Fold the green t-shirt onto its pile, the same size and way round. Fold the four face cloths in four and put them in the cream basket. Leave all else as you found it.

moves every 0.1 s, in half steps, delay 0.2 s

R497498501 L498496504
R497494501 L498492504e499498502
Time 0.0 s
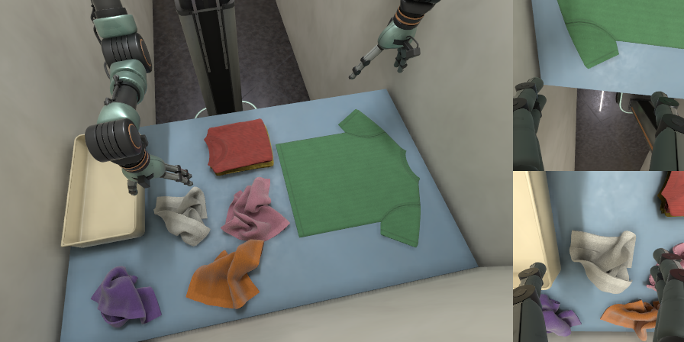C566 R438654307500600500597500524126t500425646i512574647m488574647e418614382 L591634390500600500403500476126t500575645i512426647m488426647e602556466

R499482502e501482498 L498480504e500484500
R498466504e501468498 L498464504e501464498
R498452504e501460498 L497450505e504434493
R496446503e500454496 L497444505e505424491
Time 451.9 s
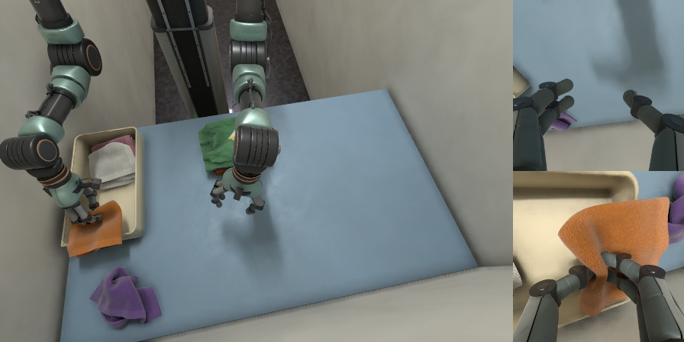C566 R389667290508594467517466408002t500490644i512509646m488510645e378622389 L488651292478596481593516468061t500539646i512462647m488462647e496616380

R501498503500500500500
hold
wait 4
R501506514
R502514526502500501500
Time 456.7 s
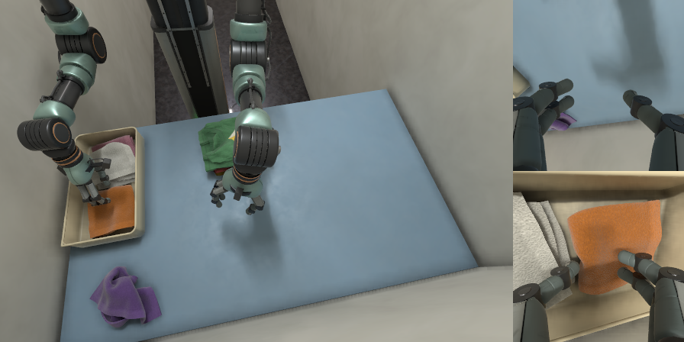C566 R387673310506597476518475405046t500468645i512531646m488531647e377623403 L488651292478596481593516468061t500539646i512462647m488462647e496616380

R501450494506500501500
R501440489506500501500
R504434489506500501500
R503432486506500501500
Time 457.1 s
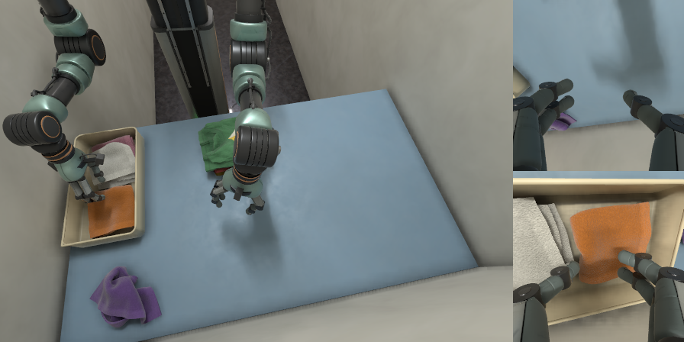C566 R387664309505598479518478404046t500468645i512531646m488531647e378623399 L488651292478596481593516468061t500539646i512462647m488462647e496616380

R502456492
R501482498502500501500
hold
hold
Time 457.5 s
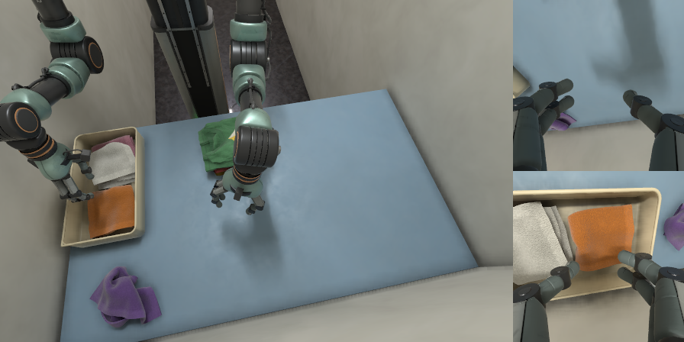C566 R388653307505598483518482403046t500468645i512531646m488531647e379622391 L488651292478596481593516468061t500539646i512462647m488462647e496616380

hold
hold
R500500500
hold
R499500502
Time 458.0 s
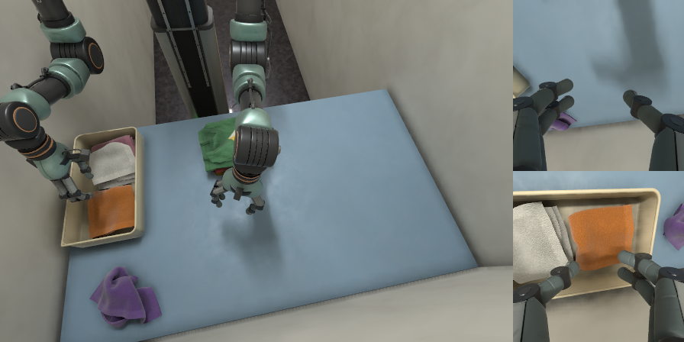C566 R388652307504598483518483403046t500468645i512531646m488531647e379622391 L488651292478596481593516468061t500539646i512462647m488462647e496616380

hold
hold
hold
R502500492501488503500t500491500i500508500m500508500
R503502479501474503500t500483500i500517500m500517500
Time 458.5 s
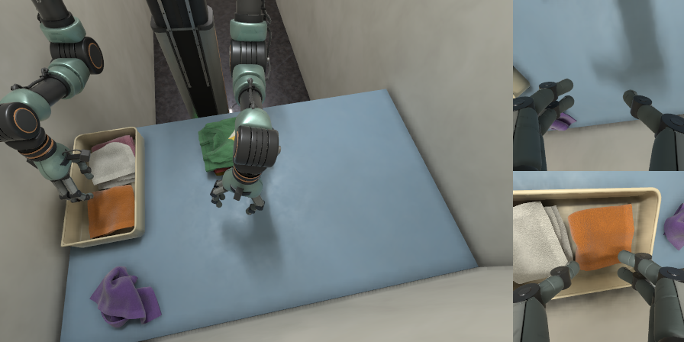C566 R388653306504598483518483403046t500468645i512531646m488531647e379622391 L488651292478596481593516468061t500539646i512462647m488462647e496616380

R504504472502468505500t500476500i500524500m500524500
R501504473502468505500t500476500i500527500m500527500
R502504476503468504500t500472500i500528500m500527500
R502504476503468504500t500481500m500517500
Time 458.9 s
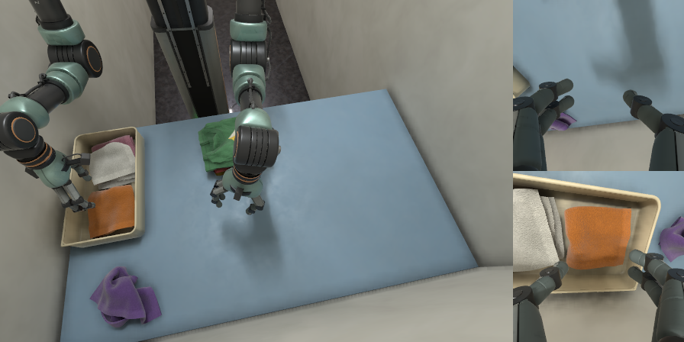C566 R388654302504599485535485408082t500450646i512549647m488549647e379621387 L488651292478596481593516468061t500539646i512462647m488462647e496616380

R502502476502468505500i500512499m500512499
R502502476500470504500t500494499
R502504476500470504500t500497500
R503504474502468505500t500498500
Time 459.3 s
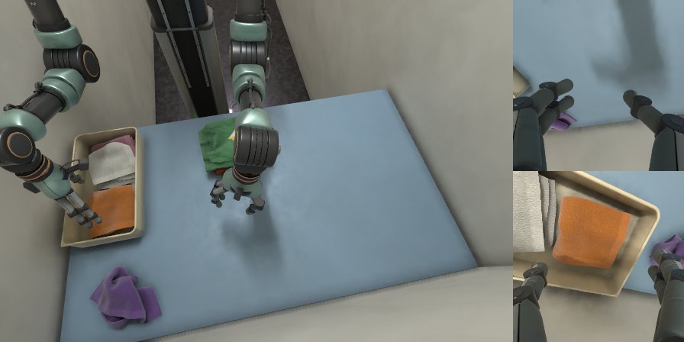C566 R389655296504599488557488419126t500427646i512573647m488572647e380619380 L488651292478596481593516468061t500539646i512462647m488462647e496616380

R505504475502468505500
R505504475503470504500
R502504476503470504500
R502502476502468505500
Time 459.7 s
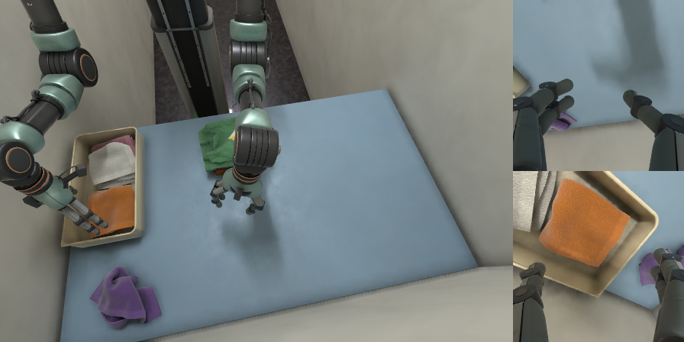C566 R389656291503599490574491434126t500424646i512574646m488574646e382617375 L488651292478596481593516468061t500539646i512462647m488462647e496616380

R504502477500468504500
R502502476500470504500
R502504476502470505500
R502504476503470504500
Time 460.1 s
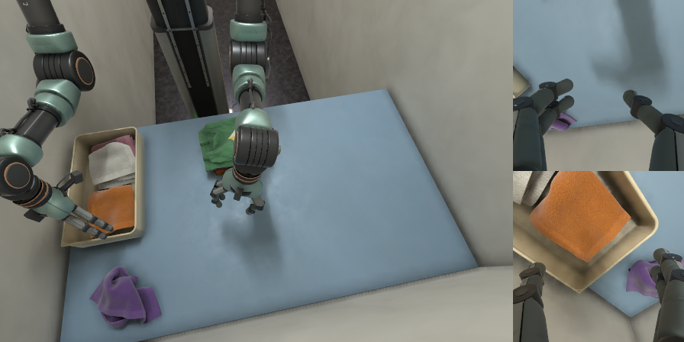C566 R390657285502600492588494453126t500424646i512574646m488574646e383614369 L488651292478596481593516468061t500539646i512462647m488462647e496616380

R502504476503470504500
R501502478502470505500
R502500488501480503500
R502498496
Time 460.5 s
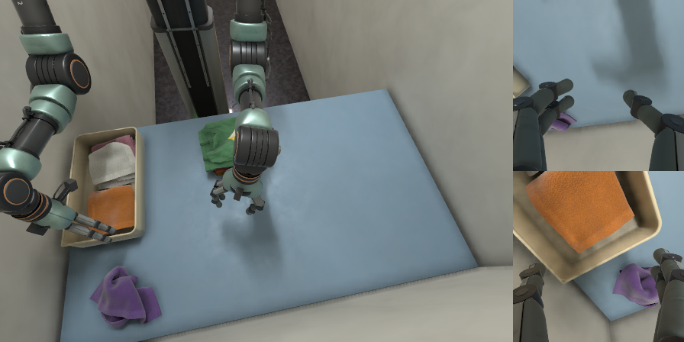C566 R390659280500600495596498474126t500424646i512574646m488574646e384611363 L488651292478596481593516468061t500539646i512462647m488462647e496616380

hold
hold
hold
hold
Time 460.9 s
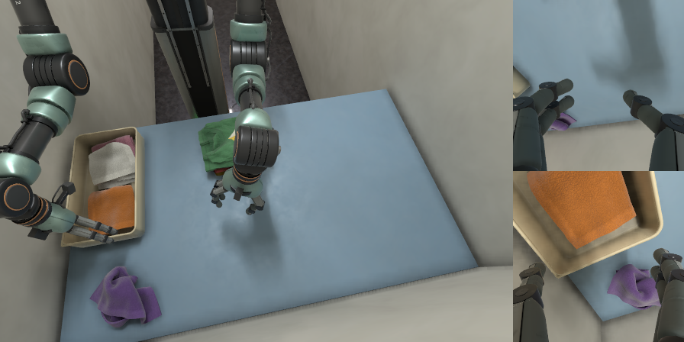C566 R390659278500600495598499479126t500424646i512574646m488574646e385609360 L488651292478596481593516468061t500539646i512462647m488462647e496616380

B504500502
B514500507
B529500514
B542500521
B548501524
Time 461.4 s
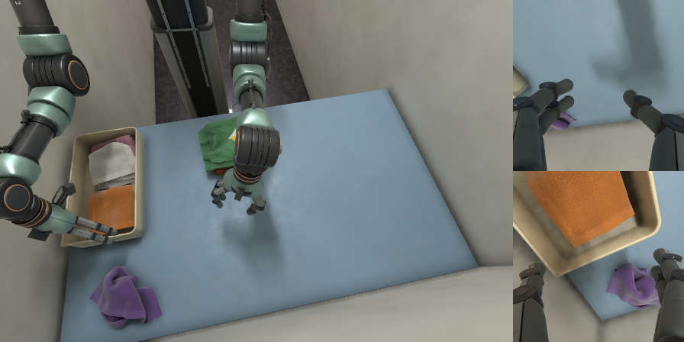C566 R391658277500600495598499480126t500424646i512574646m488574646e385609358 L489651291478596481594515469061t500539646i512462647m488462647e497616379

B548501524
B543501521
B532500516
B517500509
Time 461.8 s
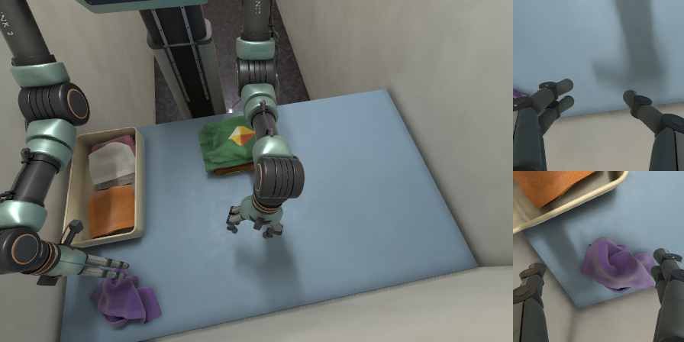C566 R404660253501600495599499486126t500424646i512574646m488574646e392609335 L500652274479596480596516475061t500539646i512462647m488462647e502615363

hold
hold
hold
hold
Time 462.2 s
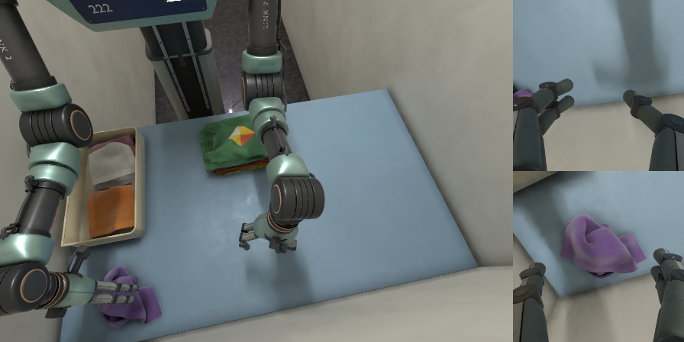C566 R410659243501600495599499489126t500424646i512574646m488574646e395610326 L506652268479596479596516478061t500539646i512462647m488462647e504616357

hold
hold
hold
hold
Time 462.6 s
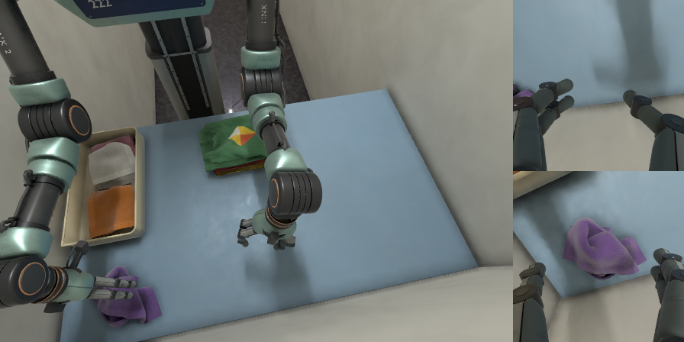C566 R409659245501600495599499489126t500424646i512574646m488574646e395609326 L505651269480596479596516478061t500539646i512462647m488462647e504616357

hold
hold
R503512490
R504526480
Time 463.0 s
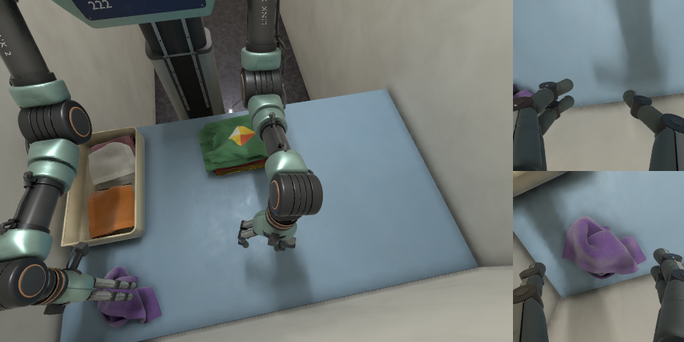C566 R409659245501600495599499489126t500424646i512574646m488574646e395609326 L505651269480596479596516478061t500539646i512462647m488462647e504616357

R505534475
R504532477
R505530478
R504528480
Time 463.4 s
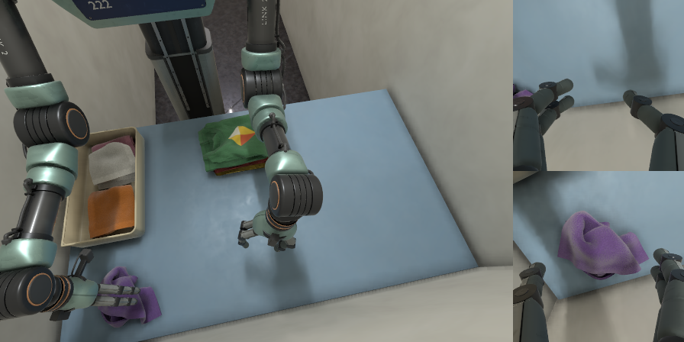C566 R410664241501600495599499489126t500424646i512574646m488574646e396607322 L505651268480596479596516478061t500539646i512462647m488462647e504616357

R504518489
hold
hold
hold
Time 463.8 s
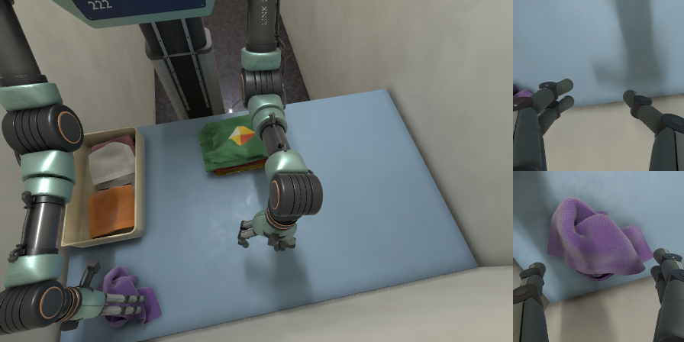C566 R411670236501600495599499489126t500424646i512574646m488574646e397603318 L505651268480596479596516478061t500539646i512462647m488462647e504616357

hold
hold
R499512502
R499524502
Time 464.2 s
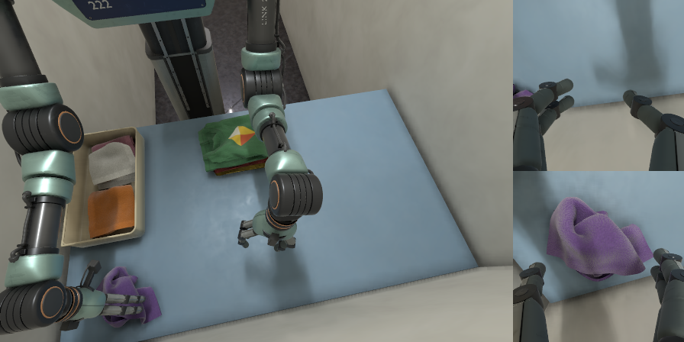C566 R411670236501600495599499489126t500424646i512574646m488574646e397603318 L505651268480596479596516478061t500539646i512462647m488462647e504616357

R499528502
R499526502
R499528502
R501528503
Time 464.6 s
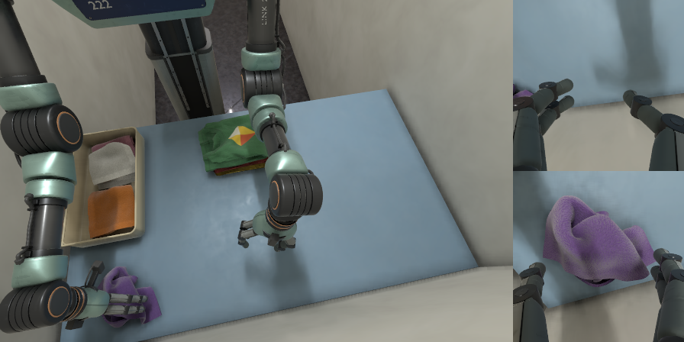C566 R411674236501600495599499489126t500424646i512574646m488574646e397602317 L505651268480596479596516478061t500539646i512462647m488462647e504616357

R500528504
R501526503
R499528502
R501524503
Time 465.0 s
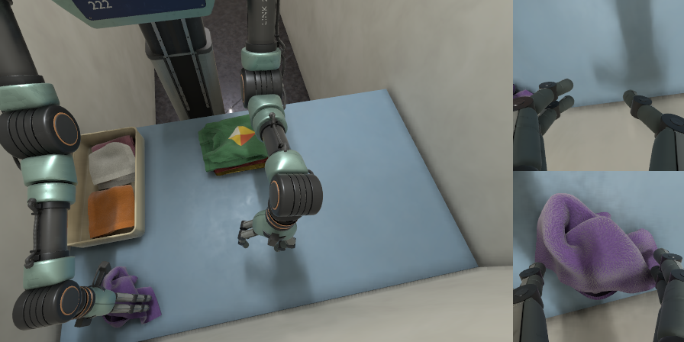C566 R411681236501600495599499489126t500424646i512574646m488574646e397600315 L505651268480596479596516478061t500539646i512462647m488462647e504616357

R500514504
hold
R500500504500502500500t500501500
hold
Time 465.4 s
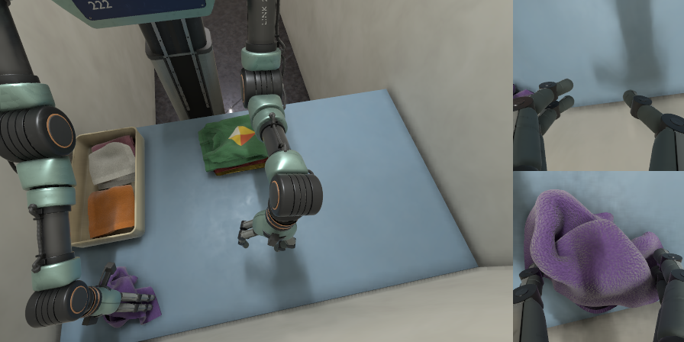C566 R411686236500600495599499489126t500424646i512574646m488574646e398597312 L505651268480596479596516478061t500539646i512462647m488462647e504616357

R500500504500500500500
Rt500502500
hold
B499500501
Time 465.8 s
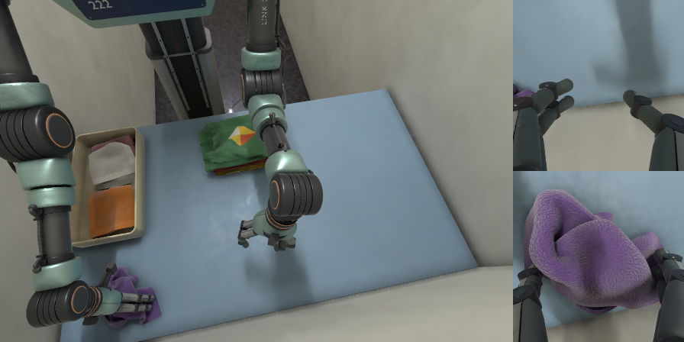C566 R411686236500600495599499489126t500424645i512574646m488574646e398597312 L505651268480596479596516478061t500539646i512462647m488462647e504616357

Rt500502501i500500501 B498501503
B497501505
B496502507
Rt500503501 B495502510
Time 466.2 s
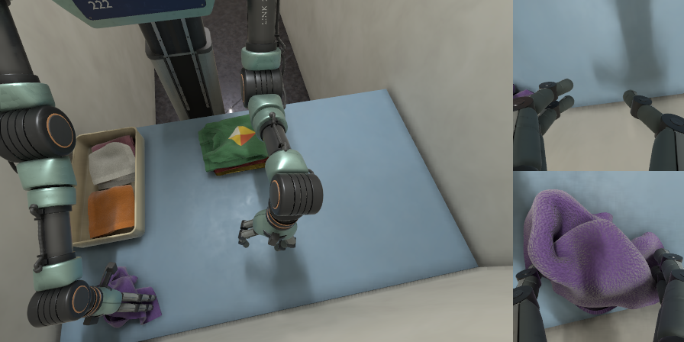C566 R412686236500600495599499489126t500424645i512574646m488574646e399597312 L506651269480596479596516478061t500539646i512462647m488462647e505616357

Rt500503501 B494503511
Ri500499500 B493503513
B492504514
Rt500502501 B491504516
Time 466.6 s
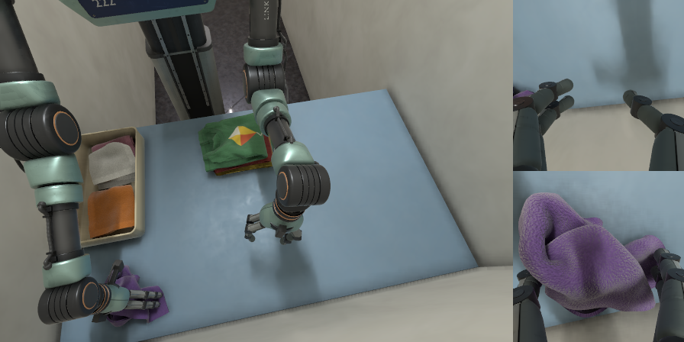C566 R416686238500600495600499492126t500425645i512574647m488574646e401597313 L510651273480596478597516481061t500539646i512462647m488462647e506616361

B491504516
B491504517
B490504517
B490504517
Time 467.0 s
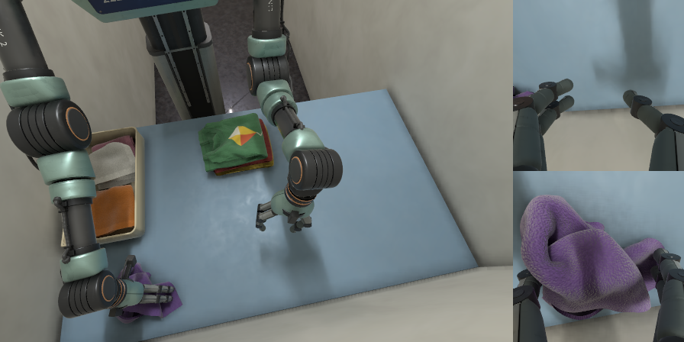C566 R425686241500600495600499496126t500425645i512574647m488574646e406597315 L516651280481596477598516485061t500539646i512462647m488462647e509616368

B490504517
B491504517
Rt500502501 B491504516
Ri500500499 B492503515
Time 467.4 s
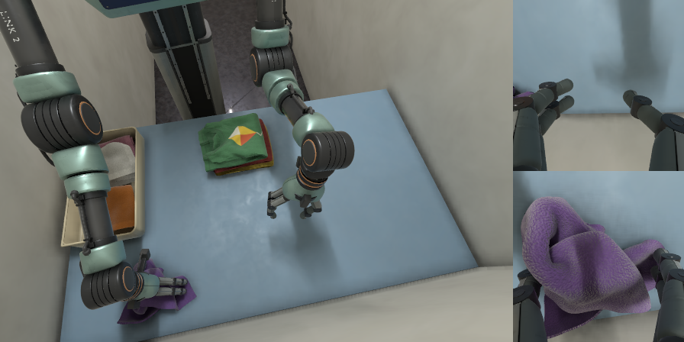C566 R434686244501600495600499501126t500425645i512574647m488574646e411597318 L523651288482596476598516490061t500539646i512462647m488462647e511616376

B492503514
Rt500503502 B493503512
Ri500501500 B494503511
B495502509
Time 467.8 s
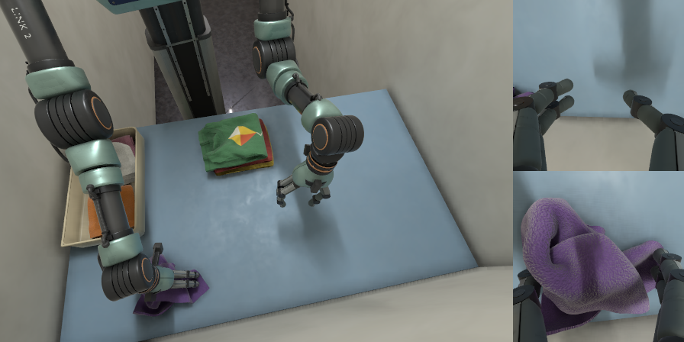C566 R442686248501600495600499506126t500425645i512573646m488574646e416597320 L529651296483596476599516495061t500539646i512462647m488462647e513616383

R500500504i500501500 B496502507
B497501504
Rt500503501 B499501503
hold
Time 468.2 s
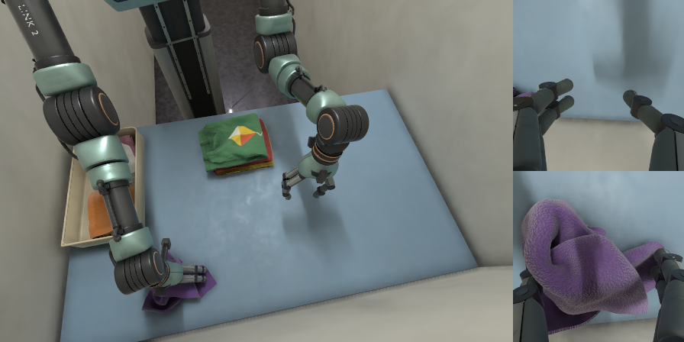C566 R446686250501600495600500509126t500425646i512574646m488574646e419597322 L533651301484596475599516497061t500539646i512462647m488462647e514616387

B499501503
B496501506
Rt500503501i500500501 B494502509
B493503511
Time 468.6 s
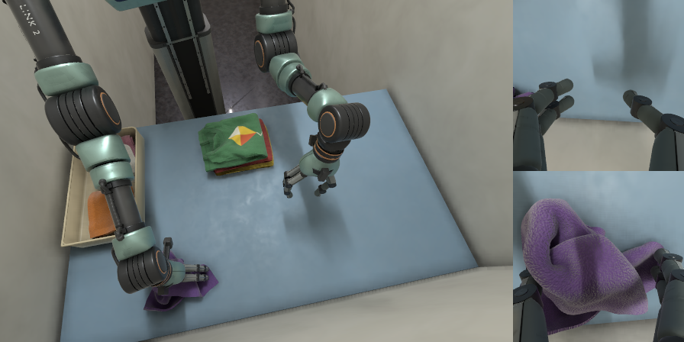C566 R448686251501600495600500509126t500425646i512574646m488574646e420597322 L533651302484596475599516498061t500539646i512462647m488462647e514616388

B492503513
B492504515
Rt500503500 B491504516
B491504517
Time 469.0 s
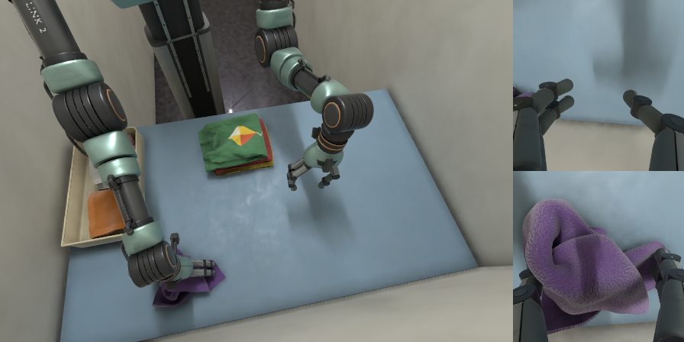C566 R453686254501600495599500513126t500425646i512575647m488574646e422597325 L537651308485596475599516501061t500539646i512462647m488462647e515616393

Ri500499500 B490504517
B491504516
Rt500501501 B492503514
Ri500500499 B493503512
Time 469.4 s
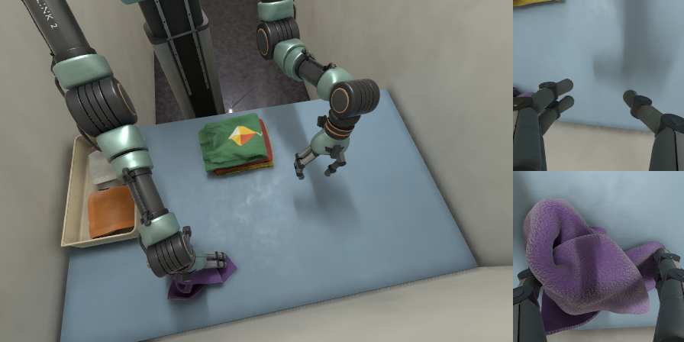C566 R461686258501600495598499517126t500426645i512574647m488574646e427597328 L542651316486596474599516506061t500539646i512462647m488462647e516616401

B495502510
Rt500501501 B496502507
B498501504
Ri500501500
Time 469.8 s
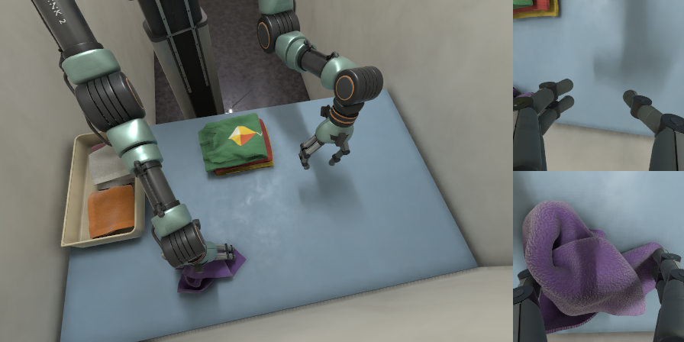C566 R467686263502600495598499521126t500425645i512573647m488574646e430597330 L546651323487596473598516510061t500539646i512462647m488462647e517616407

hold
hold
R499498502
R495494502500500496500
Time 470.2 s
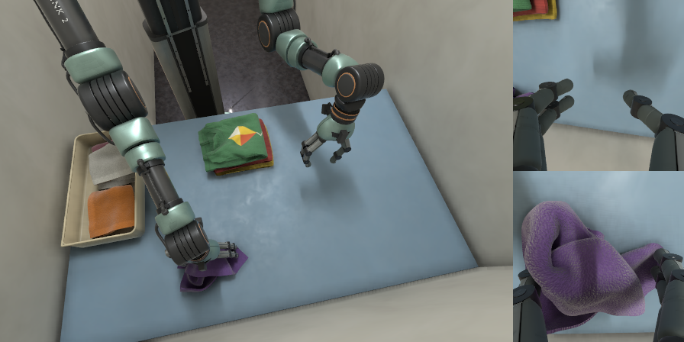C566 R468686263502600495598500522126t500424645i512574646m488574646e431597331 L547651325488596473598516510061t500539646i512462647m488462647e517616408

R488490500502500488500
R482486499505500482500
R478484499505500478500
R478486499505500478500
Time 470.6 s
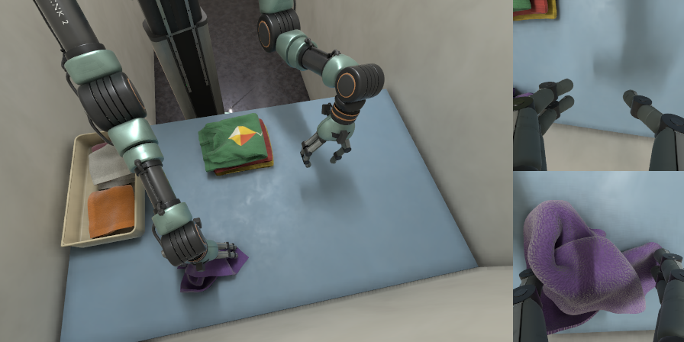C566 R467685263505600496598496522126t500426646i512574646m488574646e429599332 L547651324487596473598516510061t500539646i512462647m488462647e517616408

R476486498505500482500
R475486495504500484500
R475488495504500484500t500499499
R473490495503500486500
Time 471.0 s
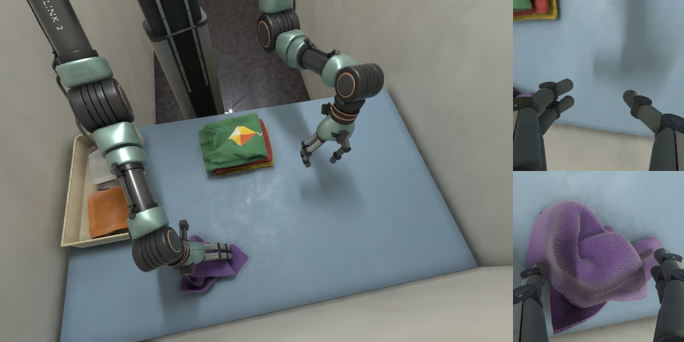C566 R463682262519598499596481521126t500427646i512574646m488574646e421603333 L547651325488596473598516510061t500539646i512462647m488462647e517616408

R473494495
R474498497
R476498498t500498499
R477498496
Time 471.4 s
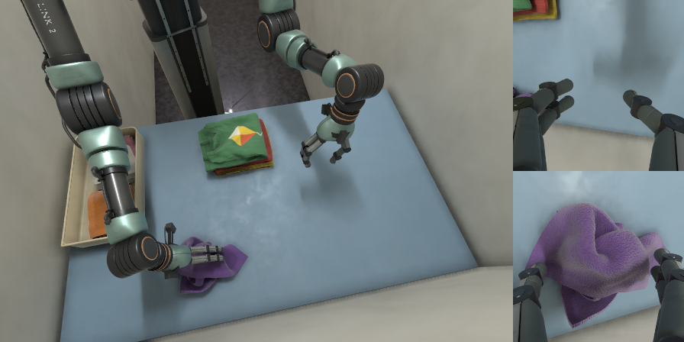C566 R458681261528596502594473521126t500426646i512574646m488574646e414604332 L547651324488596473598516510061t500539646i512462647m488462647e517616408

R477498496
R481498497t500499500
hold
hold
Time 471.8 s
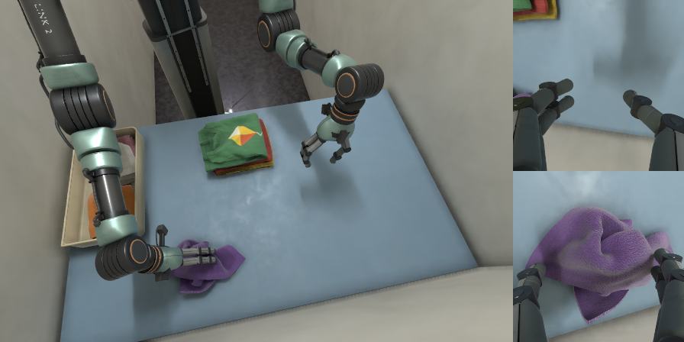C566 R453681260528596502594473521126t500425645i512574646m488574646e411604332 L547651324488596473598516510061t500539646i512462647m488462647e517616408

hold
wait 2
R500496504
hold
hold
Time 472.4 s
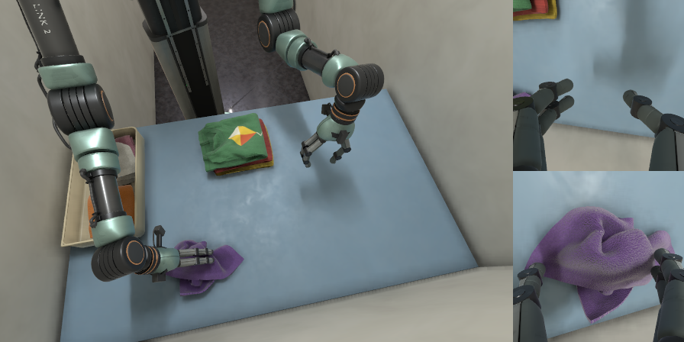C566 R452681259528596502594473521126t500424645i512574646m488574646e411604331 L547651324488596473598516510061t500539646i512462647m488462647e517616408

hold
R492498502
R483498502
R477498501t500501500
R475498500
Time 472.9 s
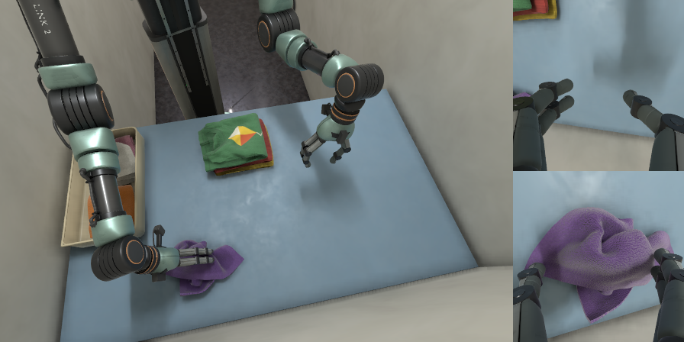C566 R452681259528596502594473521126t500424645i512574646m488574646e410604332 L547651324488596473598516510061t500539646i512462647m488462647e517616408

R477498501
R480498503
R487496502t500499500
hold
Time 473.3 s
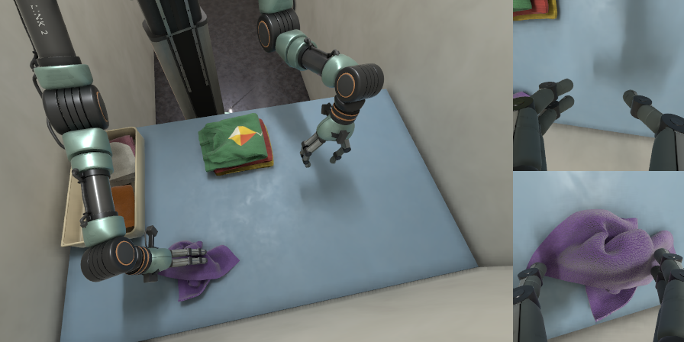C566 R447681259528596502594473521126t500426645i512574646m488574646e407605332 L547651324488596473598516510061t500539646i512462647m488462647e517616408

R499498502
hold
hold
R499476502
R496454503
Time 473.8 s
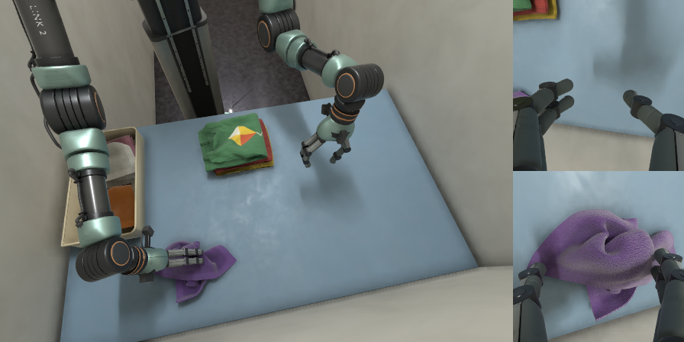C566 R445681259528596502594473521126t500425645i512574646m488574646e406605332 L547651324488596473598516510061t500539646i512462647m488462647e517616408

R495452502
R493466501500498500500
R491480500497492505500
R487488500496486511500
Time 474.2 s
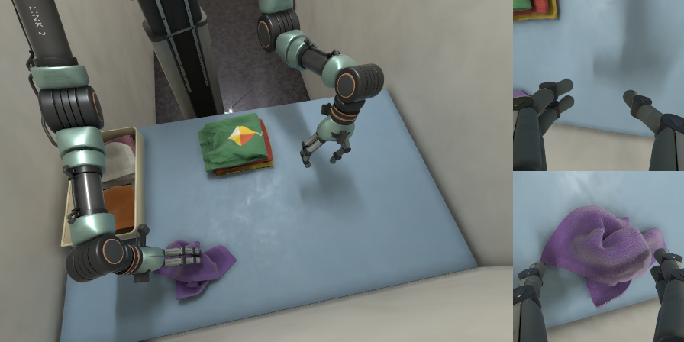C566 R445674259528596501594473521126t500425645i512574646m488574646e403606333 L547651324488596473598516510061t500539646i512462647m488462647e517616408

R484494500494482515500
R480494498493482517500
R475494500493482517500
R470494500493482517500
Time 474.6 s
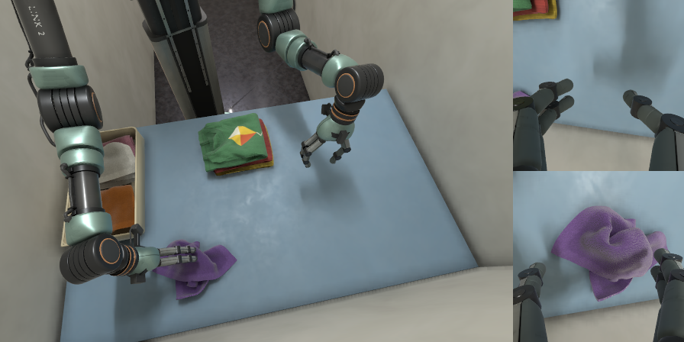C566 R442671258521598501593480530126t500425645i512574646m488574646e403606333 L547651324488596474598516510061t500539646i512462647m488462647e517616408

R466498500493482517500
R466498500493482517500
R478498499
hold
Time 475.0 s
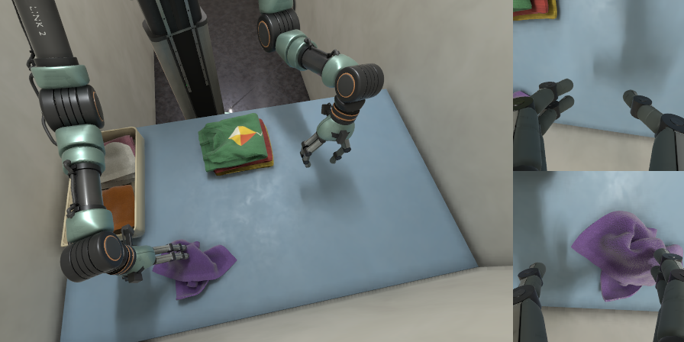C566 R435671258509600498590493543126t500425645i512574646m488574646e403607334 L547651324488596473598516510061t500539646i512462647m488462647e517616408

R499496502499500502500
hold
R501498503500500500500
hold
